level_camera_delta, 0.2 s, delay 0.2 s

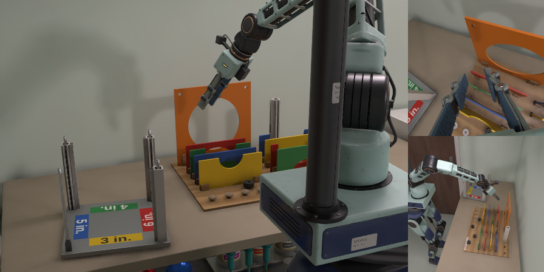R 2 443 1572, -49 81 32, 56 0 83, 37. Base. Camera 696, -1 33 94, 100 2 0

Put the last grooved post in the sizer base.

R593502562496530495500 B500500500
